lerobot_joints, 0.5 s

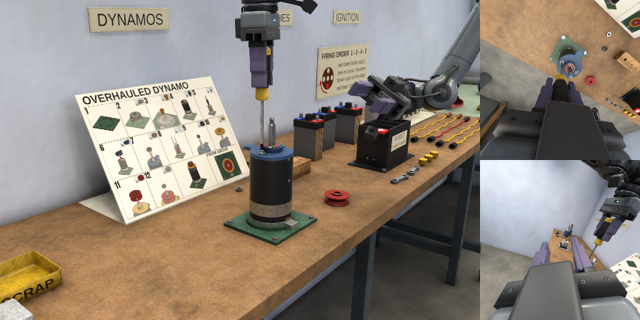R joints 27 6 -102 27 56 63 46, 390 57 276, 11 98 15, 85 -18 50, 44. L joints 25 -3 -7 70 -4 -97 23, 558 170 311, -4 1 -100, 20 -98 -2, 30. Torso joints 774. Base. Camera 143 942 427, 49 -82 -30, -86 -52 -1
{"right_j1.pos": 26.9, "right_j2.pos": 5.5, "right_j3.pos": -102.1, "right_j4.pos": 26.9, "right_j5.pos": 55.5, "right_j6.pos": 63.4, "right_j7.pos": 45.6, "right_grip.pos": 47, "left_j1.pos": 24.6, "left_j2.pos": -3.3, "left_j3.pos": -7.4, "left_j4.pos": 69.7, "left_j5.pos": -3.6, "left_j6.pos": -97.1, "left_j7.pos": 23.3, "left_grip.pos": 32, "t1.pos": 773.7, "forward.pos": 0.0, "left.pos": 0.0, "turn_left.pos": 0.0}

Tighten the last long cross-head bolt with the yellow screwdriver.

{"right_j1.pos": 26.9, "right_j2.pos": 5.6, "right_j3.pos": -102.2, "right_j4.pos": 27.1, "right_j5.pos": 55.7, "right_j6.pos": 63.2, "right_j7.pos": 45.7, "right_grip.pos": 47, "left_j1.pos": 25.2, "left_j2.pos": -2.1, "left_j3.pos": -4.0, "left_j4.pos": 68.6, "left_j5.pos": -33.1, "left_j6.pos": -94.9, "left_j7.pos": -15.7, "left_grip.pos": 0, "t1.pos": 773.5, "forward.pos": 0.1, "left.pos": 0.0, "turn_left.pos": 0.0}
